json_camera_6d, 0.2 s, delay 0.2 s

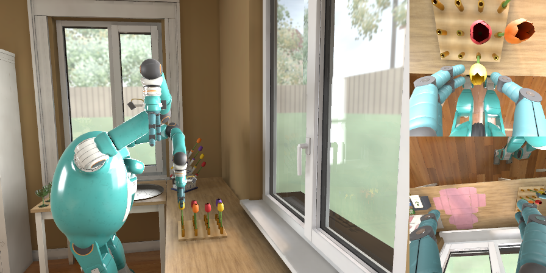R -174 9 916, 2 99 10, -11 -10 99, 126, tips 0 -75 146, 12 74 147, -12 74 147. L -123 347 1398, 2 99 11, 10 11 -99, 43, tips 0 31 145, 12 -29 146, -12 -29 147. Base. Camera 656, -2 -99 -10
{"right": {"position": [-0.174, 0.009, 0.916], "rotation": [-0.994, 0.032, -0.103, -0.106, -0.097, 0.990], "gripper": 0.126, "thumb": [0.000, -0.075, 0.146], "index": [0.012, 0.074, 0.147], "middle": [-0.012, 0.074, 0.147]}, "left": {"position": [-0.123, 0.347, 1.398], "rotation": [0.994, -0.034, 0.099, 0.103, 0.110, -0.989], "gripper": 0.043, "thumb": [0.000, 0.031, 0.145], "index": [0.012, -0.029, 0.146], "middle": [-0.012, -0.029, 0.147]}, "base": [0.000, 0.000, 0.000]}

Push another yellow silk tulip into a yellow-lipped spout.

{"right": {"position": [-0.174, 0.010, 0.916], "rotation": [-0.994, 0.033, -0.103, -0.106, -0.097, 0.990], "gripper": 0.126, "thumb": [0.000, -0.075, 0.146], "index": [0.012, 0.074, 0.147], "middle": [-0.012, 0.074, 0.147]}, "left": {"position": [-0.122, 0.355, 1.399], "rotation": [0.994, -0.036, 0.099, 0.102, 0.109, -0.989], "gripper": 0.032, "thumb": [0.000, 0.025, 0.145], "index": [0.012, -0.024, 0.146], "middle": [-0.012, -0.022, 0.147]}, "base": [0.000, 0.000, 0.000]}
